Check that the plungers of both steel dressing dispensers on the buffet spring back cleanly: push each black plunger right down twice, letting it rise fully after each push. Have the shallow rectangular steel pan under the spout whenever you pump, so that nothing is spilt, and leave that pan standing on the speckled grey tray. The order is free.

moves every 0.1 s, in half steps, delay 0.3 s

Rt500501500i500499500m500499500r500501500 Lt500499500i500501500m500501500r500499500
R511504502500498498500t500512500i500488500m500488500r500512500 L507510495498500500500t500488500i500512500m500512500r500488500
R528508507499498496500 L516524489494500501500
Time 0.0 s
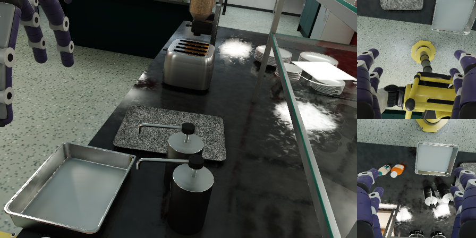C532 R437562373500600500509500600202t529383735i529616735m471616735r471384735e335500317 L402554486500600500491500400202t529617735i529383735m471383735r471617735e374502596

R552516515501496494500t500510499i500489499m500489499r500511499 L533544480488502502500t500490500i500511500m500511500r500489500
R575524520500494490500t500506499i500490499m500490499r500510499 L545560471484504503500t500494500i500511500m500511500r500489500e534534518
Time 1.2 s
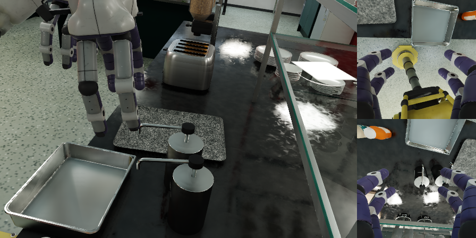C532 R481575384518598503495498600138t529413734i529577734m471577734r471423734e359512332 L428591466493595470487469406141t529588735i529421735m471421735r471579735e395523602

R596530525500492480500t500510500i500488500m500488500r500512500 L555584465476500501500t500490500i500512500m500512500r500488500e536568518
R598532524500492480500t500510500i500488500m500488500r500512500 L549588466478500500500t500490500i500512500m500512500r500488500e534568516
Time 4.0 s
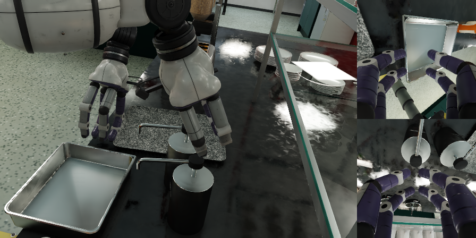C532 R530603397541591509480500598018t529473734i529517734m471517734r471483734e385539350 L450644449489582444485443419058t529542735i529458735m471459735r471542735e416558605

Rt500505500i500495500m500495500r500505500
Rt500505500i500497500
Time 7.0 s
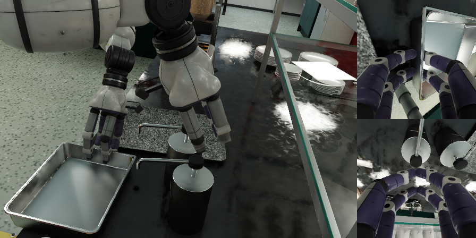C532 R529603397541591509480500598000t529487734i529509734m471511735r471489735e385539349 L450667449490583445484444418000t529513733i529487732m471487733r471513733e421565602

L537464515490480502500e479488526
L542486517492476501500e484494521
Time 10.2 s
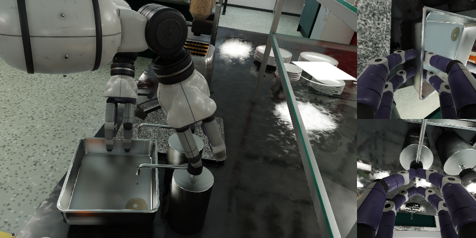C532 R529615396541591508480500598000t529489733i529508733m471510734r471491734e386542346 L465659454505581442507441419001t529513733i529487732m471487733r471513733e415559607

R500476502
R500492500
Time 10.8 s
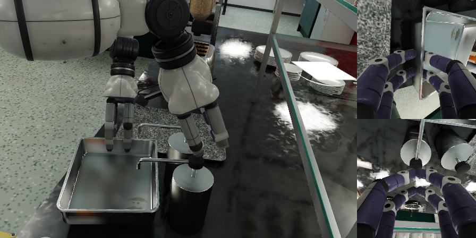C532 R529607397541591508480500598000t529489734i529508733m471510734r471491734e385540348 L465659454505581442507441419001t529513733i529487733m471487733r471513733e415559607

R498524500t500517492i500474487m500472486r500528486
R500528498r500527486
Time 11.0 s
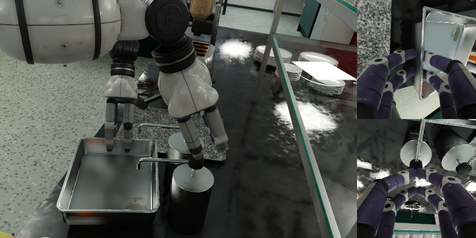C532 R530610397541591508480500598000t529489734i529508733m471510734r471491734e385541347 L465659454505581442507441419001t529514733i529487733m471487733r471513733e415559607

R500530500t501520491i500470485m500469484r500531484
R500530500
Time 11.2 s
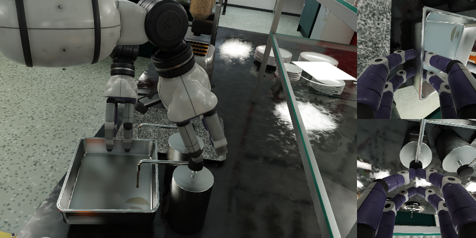C532 R529612397541591508480500598000t529489734i529508733m471510734r471491734e385541347 L465659454505581442507441419001t529514733i529487733m471487733r471513733e415559607

R500528500
R500526500
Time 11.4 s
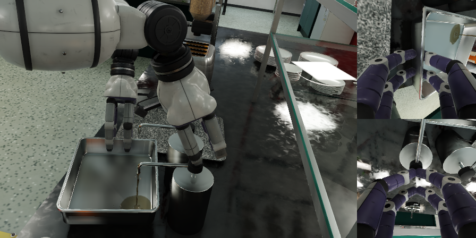C532 R529614397541591509480500598000t529489733i529508733m471510734r471490734e385541346 L465659454505581442507441419001t529514733i529487733m471487733r471513733e415559607

hold
hold
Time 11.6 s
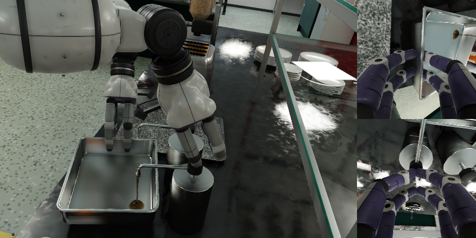C532 R529615397541591508480500598000t529489733i529508733m471510734r471491734e385541346 L465659454505581442507441419001t529514733i529487733m471487733r471513733e415559607

R500508500
R500488500
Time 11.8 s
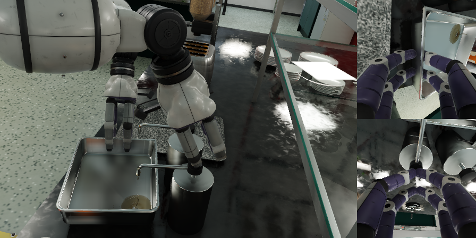C532 R529615397541591508480500598000t529489733i529508733m471510734r471491734e386542346 L465659454505581442507441419001t529514733i529487733m471487733r471513733e415558607

R500462500
R498444502
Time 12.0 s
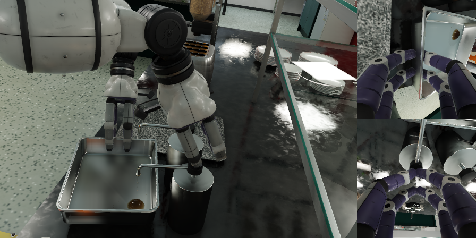C532 R529615397541591508480500598000t529489733i529508733m471510734r471491734e386542346 L465659454505581442507441419001t529514733i529487733m471487733r471513733e415558607

R499438516500498498500
R497442537500496498500
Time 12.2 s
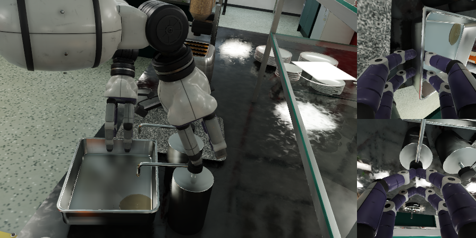C532 R529613397541591508480500598000t529489734i529508734m471510734r471491734e385541346 L465659454505581442507441419001t529514733i529487733m471487733r471513733e415559607

R493462569500494500500
R491486591500492500500
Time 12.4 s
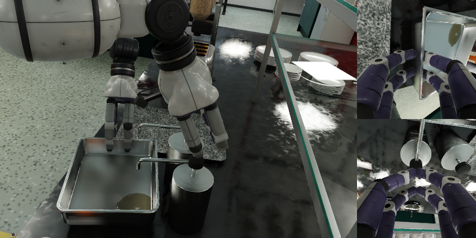C532 R529606397541591509480500598000t530489734i529508734m471510734r471491734e385540348 L465659454505581442507441419001t529514733i529487733m471487733r471513733e415559607

R491500603498490500500
R491502603498490498500
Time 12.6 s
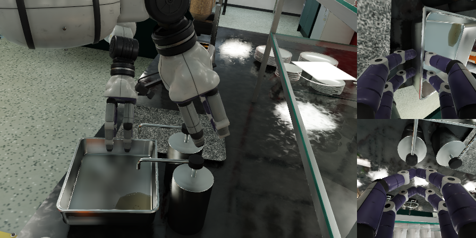C532 R529600402541591510478500597000t530489734i529508734m471510734r471491734e385539351 L465659454505581442507442419001t529514733i529487733m471487733r471513733e415558607

R490504600500490498500t500517491i500474486m500472486r500528486
R490506587502492500500t500511495i500482492m500481491r500519491
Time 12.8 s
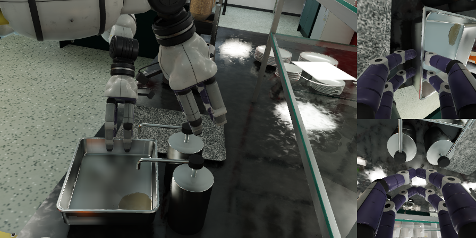C532 R528599413540591511474499597000t530489734i529508734m471510734r471491734e386539356 L465659454505581442507442419001t529514733i529487733m471487733r471513733e415558607

R495516558502494500500t500505497i500491496m500489495r500511495
R497522529t500499499i500499499m500498498r500502498
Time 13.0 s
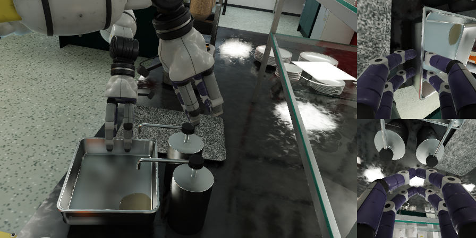C532 R526600424540591512470501596000t530489734i529508734m471510734r471491734e387540363 L465659454505581442507442419001t529514733i529487733m471487733r471513733e415558607

R498516511t500499499
R500504502502498500500i500500499
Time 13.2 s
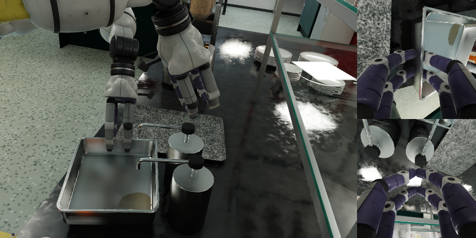C532 R525600433539591513468500595000t529489734i529508734m471510734r471490734e387541369 L465659454505581442507442419001t529514733i529487733m471487733r471513733e415558607

Rm500497499r500503499
hold
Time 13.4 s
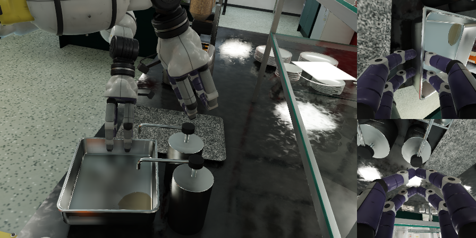C532 R525603435540591513467501595000t529487734i529509734m471511734r471489734e388542371 L465659454505581442507441419001t529514733i529487733m471487733r471513733e415559607

Rt500499501i500503502m500502501r500498501
hold
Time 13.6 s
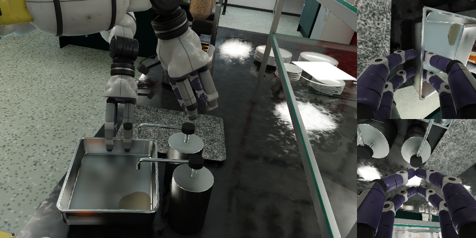C532 R525603435540591514467500594000t529486733i529509734m471511734r471489734e388542371 L465659454505581442507441419001t529514733i529487733m471487733r471513733e415559607

Rt500500501i500502501
Rt500502500i500499500m500499500r500501500
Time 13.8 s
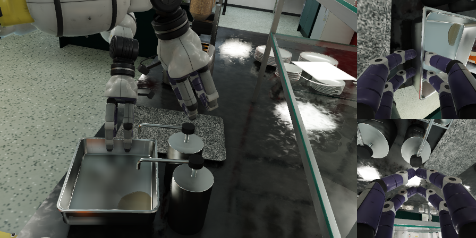C532 R525603435540591514467500594000t529486733i529510733m471511734r471489734e388542370 L465659454505581442507441419001t529514733i529487733m471487733r471513733e415559607

Rt500503500
Rt500503500m500498500r500502500
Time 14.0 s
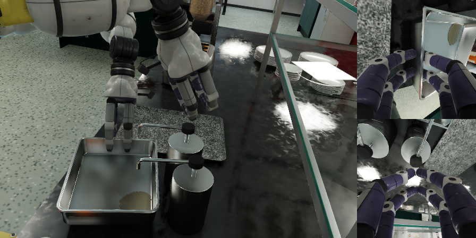C532 R525603435540591514467500594001t529485734i529512735m471513735r471487735e388542370 L465659454505581442507441419001t529514733i529487733m471487733r471513733e415559607

Rt500503498i500493497m500494497r500506497
Rt500511494i500481491m500482491r500518491 Lt500481491i500524490
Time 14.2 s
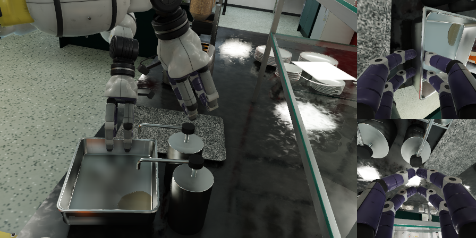C532 R525603435540591514467500594000t529487734i529512735m471513735r471488735e388542370 L465659454505581442507441419001t529514733i529487733m471487733r471513733e415559607

Rt500517491i500472486m500473486r500527486
Rt500511495i500482492m500483492r500517492
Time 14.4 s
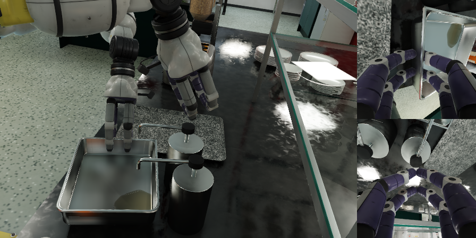C532 R525603435540591514467500594000t529488735i529512735m471512735r471488735e388542370 L465659454505581442507441419001t529514733i529487733m471487733r471513733e415559607

Rt500504498i500491496m500492497r500508497
Rt500499500i500499500m500499500r500500499
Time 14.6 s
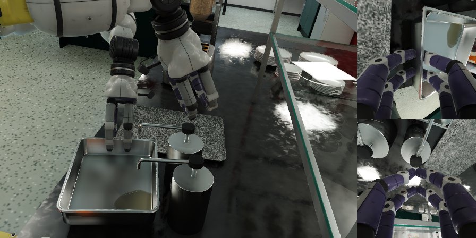C532 R525603435540591514467500594000t529489733i529509734m471510733r471490733e388542370 L465659454505581442507441419001t529513733i529487733m471487733r471513733e415559607

Rt500499500m500500499r500500499
Ri500500499m500500499
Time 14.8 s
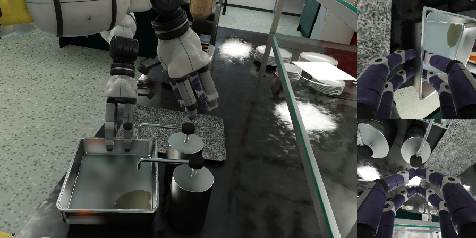C532 R525603435540591514467500594000t529489733i529509734m471510733r471490733e388542370 L465659454505581442507441419001t529513733i529487733m471487733r471513733e415559607

Ri500499499
Rr500502500
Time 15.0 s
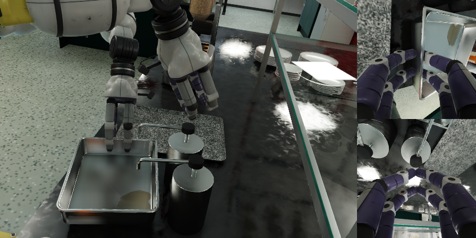C532 R525603435540591514467500594000t529487734i529509734m471511734r471489734e388542370 L465659454505581442507441419001t529513733i529487733m471487733r471513733e415559607

hold
Rm500498500
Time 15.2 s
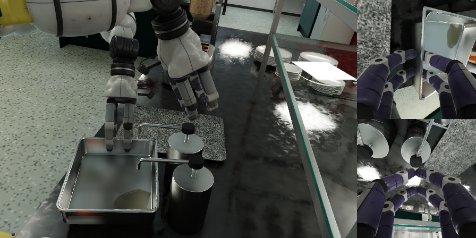C532 R525603435540591514467500594000t529486734i529510734m471512733r471488733e388542370 L465659454505581442507441419001t529513733i529487733m471487733r471513733e415559607

Ri500498499
hold
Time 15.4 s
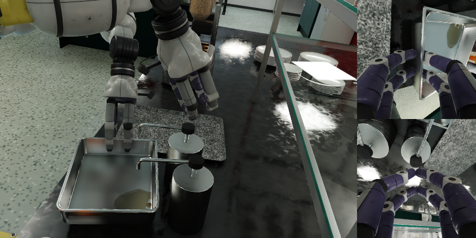C532 R525603435540591514467500594000t529486734i529510734m471512733r471488733e388542370 L465659454505581442507441419001t529513733i529487733m471487733r471513733e415559607

hold
Rr500502499
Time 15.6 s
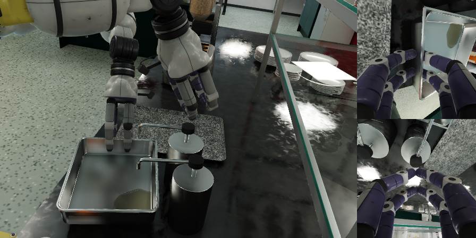C532 R525603435540591514467500594000t529486734i529510734m471512734r471489734e388542370 L465659454505581442507441419001t529513733i529487733m471487733r471513733e415559607

Rt500502499i500497499
R498502500m500497499
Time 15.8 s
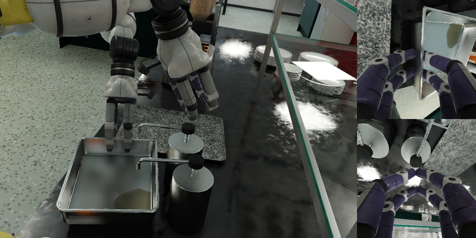C532 R525603435540591514467500594000t529486734i529510734m471512734r471488734e388542370 L465659454505581442507441419001t529513733i529487733m471487733r471513733e415559607

R498514500t500502500r500503499
R500526498e499498492
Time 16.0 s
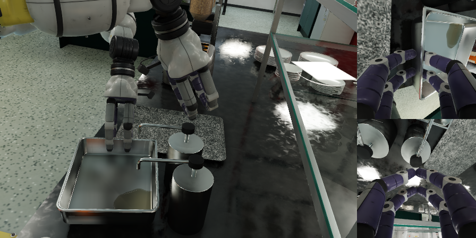C532 R525603435540591514467500594000t529486734i529510734m471512734r471488734e388542370 L465659454505581442507441419001t529513733i529487733m471487733r471513733e415559607

R500534500
R500532500
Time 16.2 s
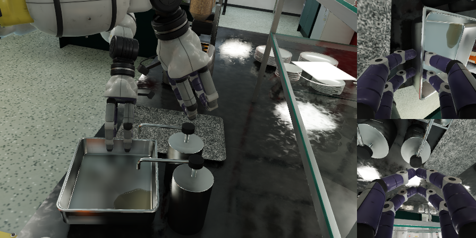C532 R525604435540591514467500594000t529487733i529510734m471511734r471489734e388542370 L465659454505581442507441419001t529513733i529487733m471487733r471513733e415559607

R500532500
R500528498
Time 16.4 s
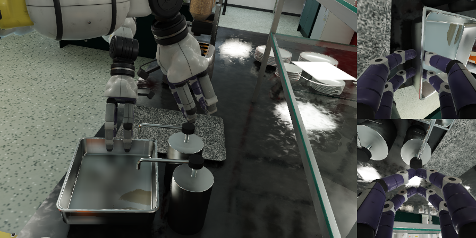C532 R525607435540591514467500594000t529487734i529510734m471511734r471489734e388542369 L465659454505581442507441419001t529513733i529487733m471487733r471513733e415559607

R498530500t500508497i500487495m500487495r500513495
R500530500t500516493i500476489m500476489r500524489
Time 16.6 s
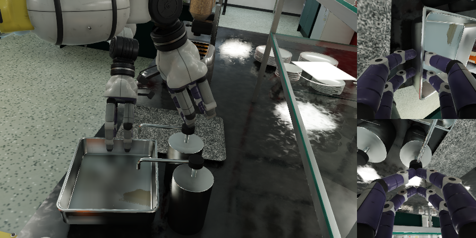C532 R525611435540591514467500594000t529487734i529510734m471511734r471489734e388543368 L465659454505581442507441419001t529513733i529487733m471487733r471513733e415559607

R500530500t500520490i500470485m500471485r500529485
R500528500
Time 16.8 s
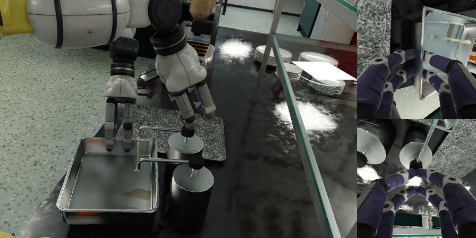C532 R525613435540591514467500594000t529487734i529510734m471511734r471489734e388543367 L465659454505581442507441419001t529513733i529487733m471487733r471513733e415559607

R500526500
hold
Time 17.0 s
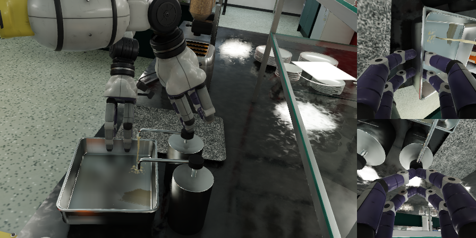C532 R525615435540591514467500594000t529489733i529508733m471510733r471490733e388543367 L465659454505581442507441419001t529513733i529487733m471487733r471513733e415559607

Rt501520492m500471486r500529486
R498526502
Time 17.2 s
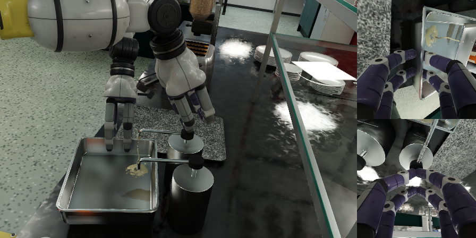C532 R525615435540591514467500594000t529489733i529508733m471510733r471490733e389544367 L465659454505581442507441419001t529513733i529487733m471487733r471513733e415559607

hold
R500516502t501519491
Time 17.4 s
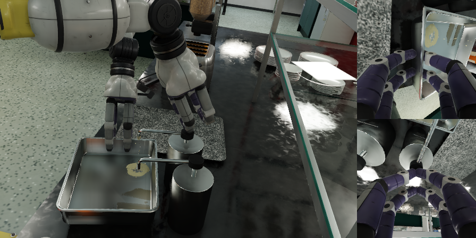C532 R525615435540591514467500594000t529489733i529508733m471510733r471490733e389544367 L465659454505581442507441419001t529513733i529487733m471487733r471513733e415559607

R500500502
R500480502
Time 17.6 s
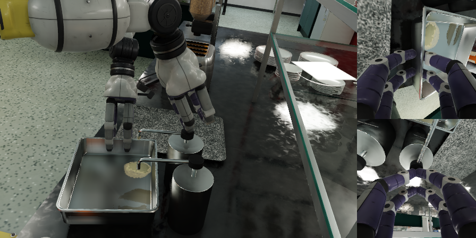C532 R525615435540591514467500594000t529490733i529508733m471510733r471491733e389544367 L465659454505581442507441419001t529513733i529487733m471487733r471513733e415559607

R498462500
R498464500
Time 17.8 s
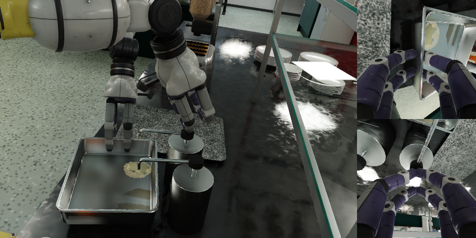C532 R525615435539591514467500594000t529490733i529508733m471510734r471491733e389544367 L465659454505581442507441419001t529513733i529487733m471487733r471513733e415559607

R500474502
Rm500471485
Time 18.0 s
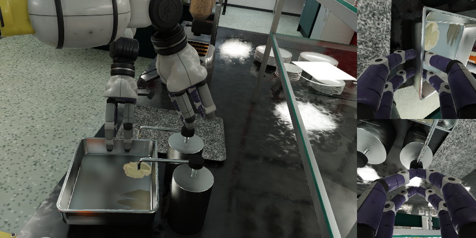C532 R525611435539591514467500594000t529489734i529508734m471510734r471491733e388544368 L465659454505581442507441419001t529513733i529487733m471487733r471513733e415559607

R500500500
R500514500
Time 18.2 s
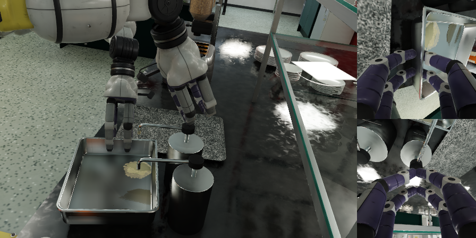C532 R525608435539591514466500594000t529489734i529508734m471510734r471491733e388543368 L465659454505581442507441419001t529513733i529487733m471487733r471513733e415559607

R500522500
R500526500 Lr500471485
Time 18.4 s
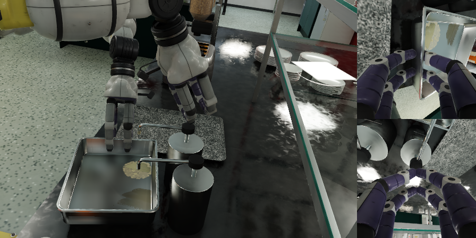C532 R525607435539591514467500594000t529489734i529508734m471510733r471491733e388542369 L465659454505581442507441419001t529513733i529487733m471487733r471513733e415559607

R500526500m500472485r500528485
R500528500t500515492i500475488m500476488r500524488
